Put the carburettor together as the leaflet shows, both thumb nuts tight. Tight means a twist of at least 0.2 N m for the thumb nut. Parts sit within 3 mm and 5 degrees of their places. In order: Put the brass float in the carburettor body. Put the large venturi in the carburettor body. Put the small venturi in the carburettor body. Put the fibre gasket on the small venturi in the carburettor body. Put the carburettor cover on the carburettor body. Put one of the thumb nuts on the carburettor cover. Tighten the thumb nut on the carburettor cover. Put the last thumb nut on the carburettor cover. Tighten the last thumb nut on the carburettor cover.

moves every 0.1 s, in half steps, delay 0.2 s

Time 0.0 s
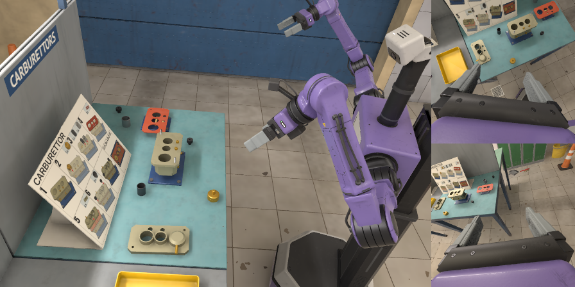C539 R585649630416552483486510598094e687682627 L539644427447581523554512583094e607664377

hold
B503500499
B511500497
B522500494
B534500490
B544499487
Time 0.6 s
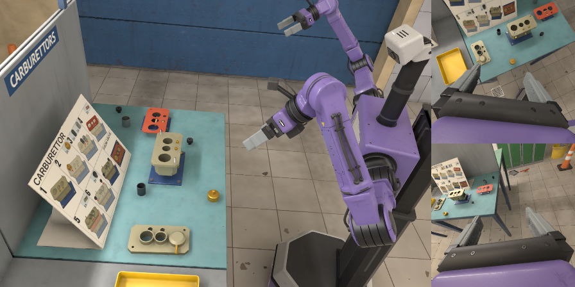C539 R584649631416551483487510599094e684682628 L536644429446581524555512583094e603664379

B554499484
B561499483
B567499482
B571499480
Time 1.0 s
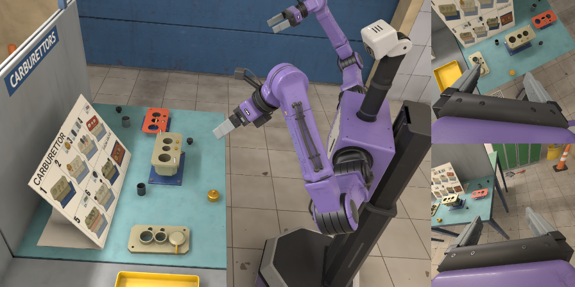C539 R569649641415552487491510599094e671682633 L513644440448581526558512580094e579664388

R499500502 B573499479
B573499479
R502500501 B571498479
B567499480
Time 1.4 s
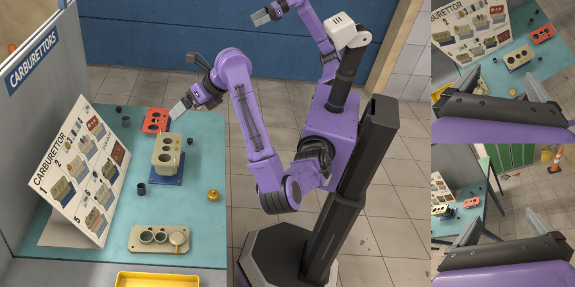C539 R550649655415552492497511599094e651682642 L482645458449581529563512577094e546664402

B561499483
R501500498 B553499486
R502498497 B545499487
B534499491
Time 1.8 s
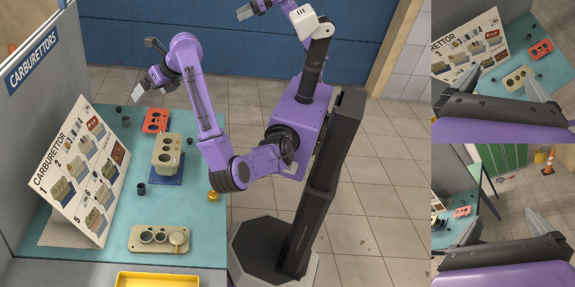C539 R534650669415552496502511599094e635682650 L457645475451581531567512574094e517664416

B523500494
B511500498
B503500504
B499500513
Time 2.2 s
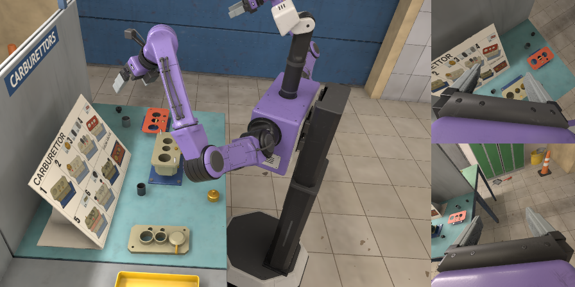C539 R527650674415552497504511599094e628682653 L446645483452582532568512572094e506664422

B499500525
L500500497 B500500538
R493500500 B500500549
R494500498 B500500559
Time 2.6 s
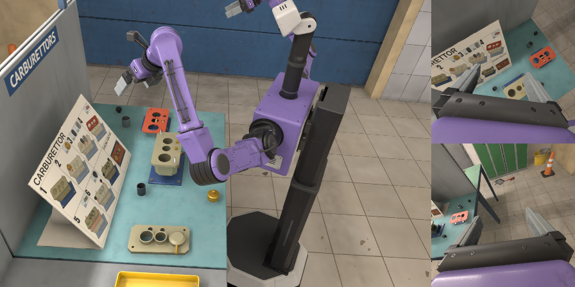C539 R520649670415552492498511599094e620682655 L450644474449581529564512576094e512664417

R498498496 L502500497 B500500567
B500500574
L501500498 B500500580
R498500499 B500500584
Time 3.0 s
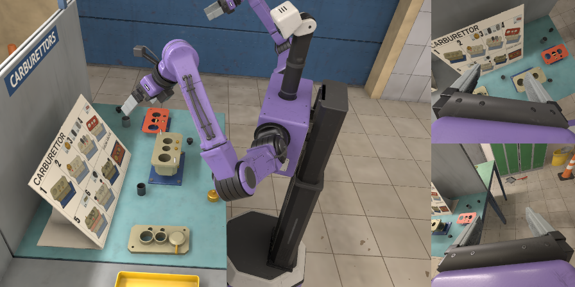C539 R494649654417552477480511597094e596682658 L461644449445581520549512586094e533664404

L500500497 B500500586
B500500585
B500500584
B500500580
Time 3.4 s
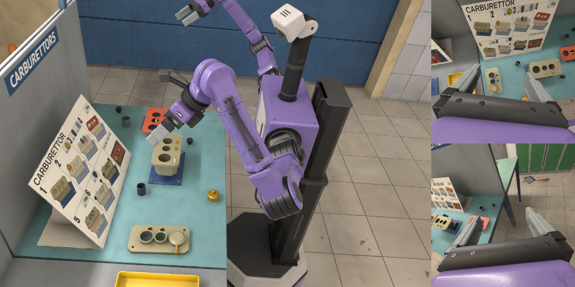C539 R465649627425552459458511590094e564682655 L482644420442581506527512595094e562665393

B500500575
B500500568
B500500560
L500500503 B500500550
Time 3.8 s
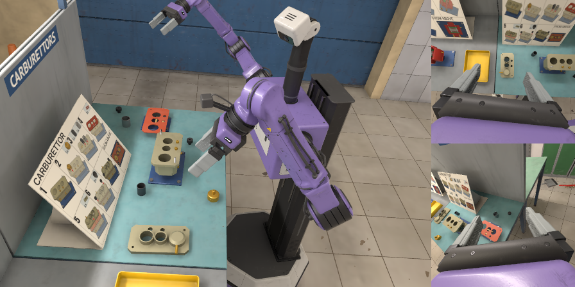C539 R446649598435552444440511579094e537682647 L506644399442581494507512599094e590665390

R500500503 B500500538
R502500504 L498500503 B500500527
R501500506 B500500515
R501500506 L496500502
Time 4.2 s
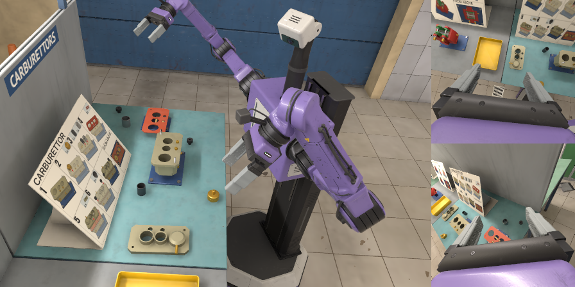C539 R439649581442552437431510572094e523682639 L521645390443581487495512599094e606665391

hold
hold
hold
hold
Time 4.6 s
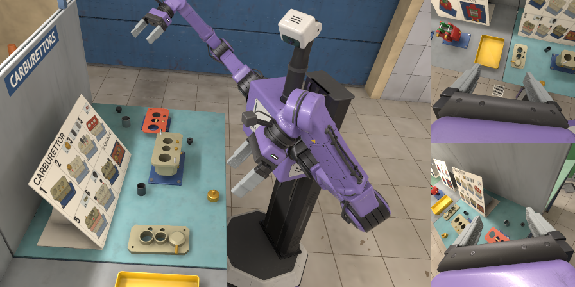C539 R438649580443552436430511571094e522682639 L522645390443581487494512599094e607664391

R510508483501498498460
R520516465503494500460
R537530438504490498460
R548536419507488497474
R558544401508486496500
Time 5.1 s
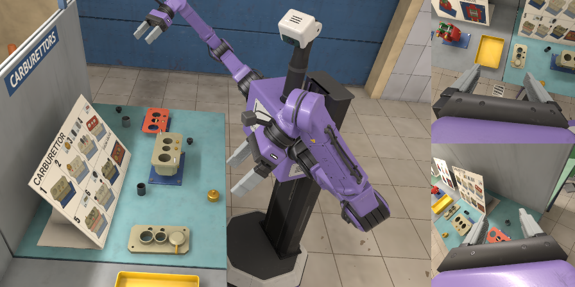C539 R440651577444553436429510570049e522683639 L522645390443581487494512599094e606664391

R562548392508484496500
R566552390508482496500
R567552388508482496500
R569552389510482497500
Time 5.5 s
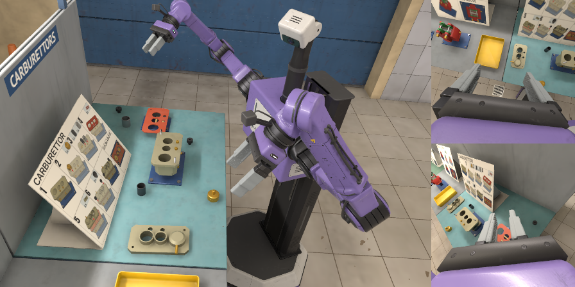C539 R450658560451556434424509564028e522683639 L522645390443581487494512599094e606664391

R569552389510482497500
R569552392508482499500
R569552392507482497500
R569552392507482497500
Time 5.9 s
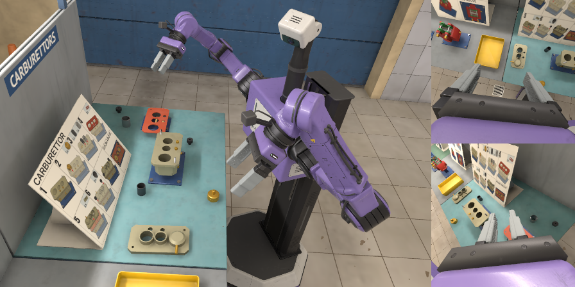C539 R461668541459561433418507556028e519680637 L522645390443581487494512599094e606664391

R569550392507484497500
R569552392508484499500
R571552393508484499500
R571552393508484499500e442456440
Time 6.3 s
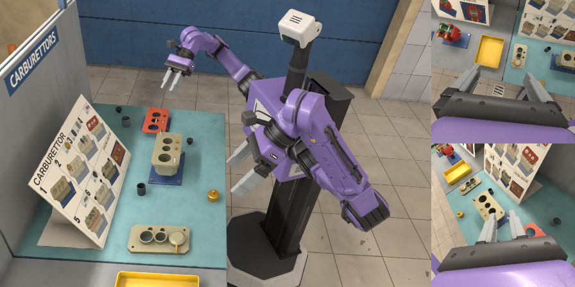C539 R473676522466565432413505548028e513674632 L522644390443581487494512599094e606664391

R571552393508484499500
R571554393508486499500
R569554395506486499500
R571554396506486499500
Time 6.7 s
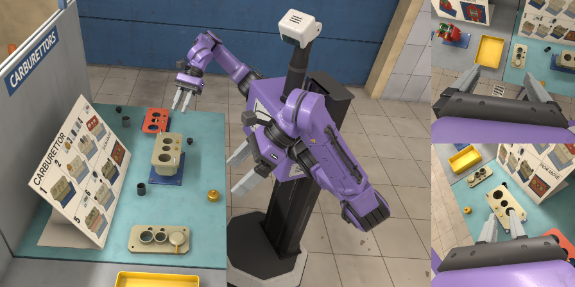C539 R485686504473569433409504540028e502666620 L522644390443581487494512599094e607664391

R571554396506486499500
R571556396507486500500
R571556396506486502500
R573556397506486502500
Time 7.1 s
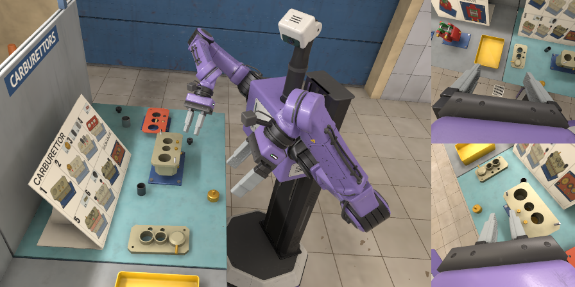C539 R497695486479572434406503533028e494658602 L522645390443581487494512599094e607664391

R572554399506488502500
R566552407504488501500
R559546417504490501500
R545536436503490500500
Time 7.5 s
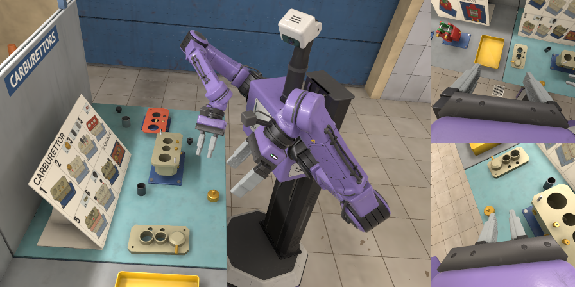C539 R509705468483575436403500526028e490654579 L522645390443581487494512599094e607664391

R532522454
R517512476500496500500
hold
hold
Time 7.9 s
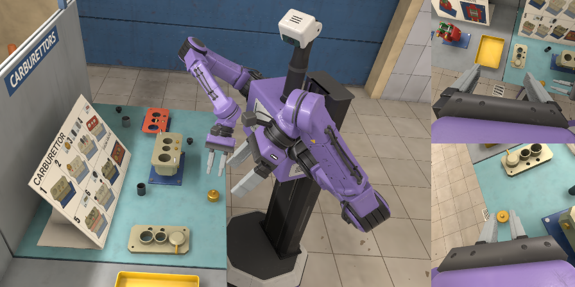C539 R517712457487577437402500521028e490654566 L522645389443581487494512599094e607664391

hold
hold
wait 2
R499514492
R497528483
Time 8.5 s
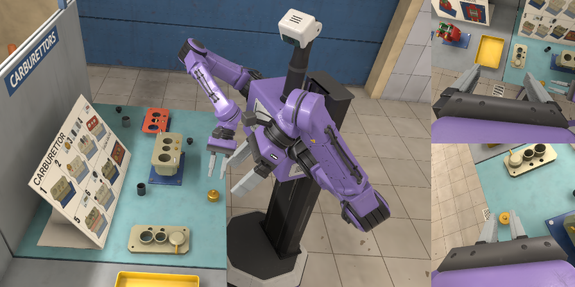C539 R518712457487576437402500520028e490654566 L522645389443581487494512599094e607664391

R496542478
R497544480
R496540488
R499534492500500500500
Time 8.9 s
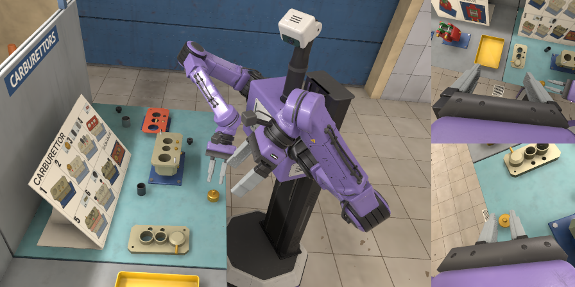C539 R517718453487577437402500520028e489656562 L522645389443581487494512599094e607664391

R498530496
R500526497
R500518500
hold
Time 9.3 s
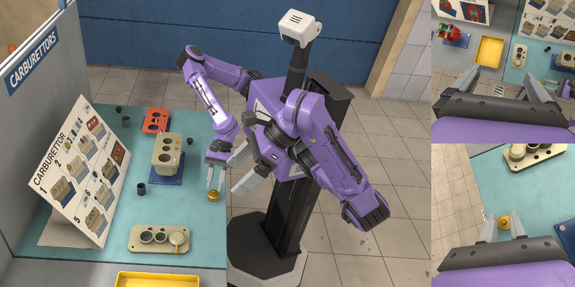C539 R517723452487577437402500520028e488659560 L522645390443581487494512599094e607664391

hold
hold
R500498500500500500478
hold
R500500500
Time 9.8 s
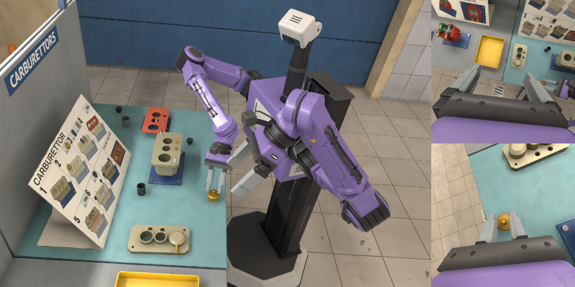C539 R517724452487577437402500520028e488659559 L522645390443581487494512599094e607664391

hold
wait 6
R499484502
R496466502500502500500
R482442505500506500500
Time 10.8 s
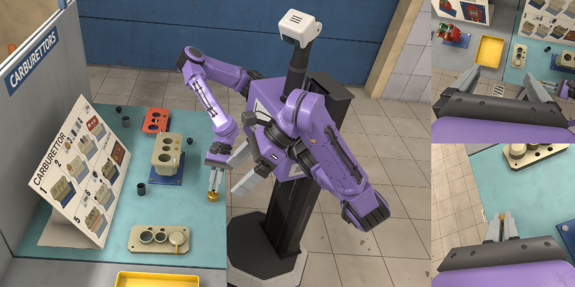C539 R517724452487576437402500520011e488659560 L522645390443581487494512599094e607664391

R466430510500510500500
R446414518500516500500
R433408526500520500500
R419402531500522500500
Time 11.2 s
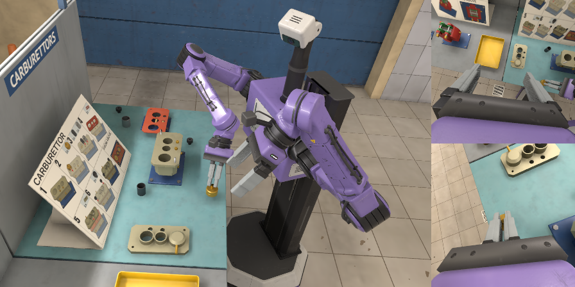C539 R513715453485577438403500524011e489655564 L522645389443581487494512599094e607664391

R414406535500524500500
R406414539502524501500
R401426543502524501500
R392444549502522501500
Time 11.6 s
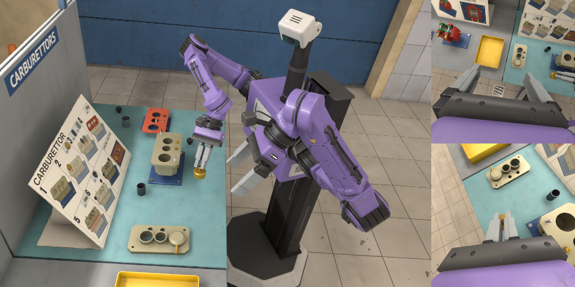C539 R500698459477576440407500537011e491650574 L522645390443581487494512599094e607664391

R389464554500522500500
R399498553500520500500
R418524547500518500500
R446540535500514500500
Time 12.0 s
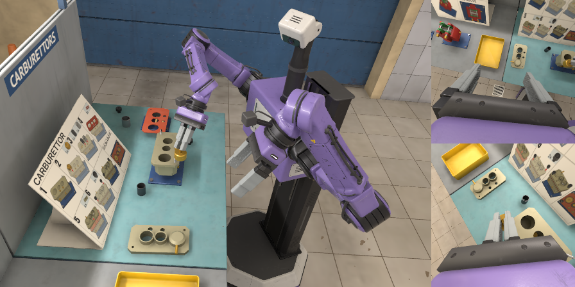C539 R481689467469577444413500549011e492650583 L522645389443581487494512599094e607664391

R471538524500512500500
R489524512
R497512505
hold
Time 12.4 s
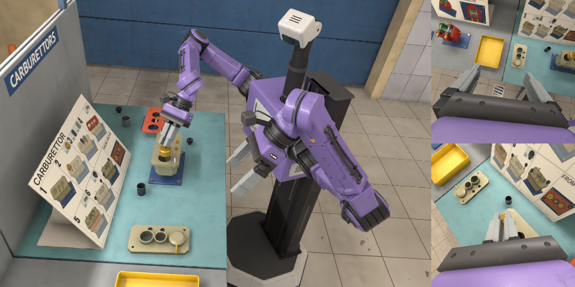C539 R472695473465577447417500556011e491653587 L522645390443581487494512599094e607664391

hold
hold
hold
hold
hold
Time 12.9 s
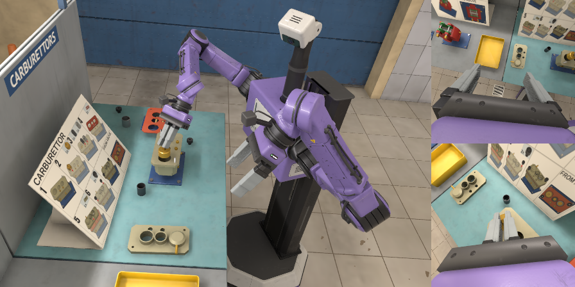C539 R472696474464577447417500556011e491653587 L522645390443581487494512599094e607664391

hold
R502502501
R502506501
R502508501499500502500
R500510500
R500512500
R500514500
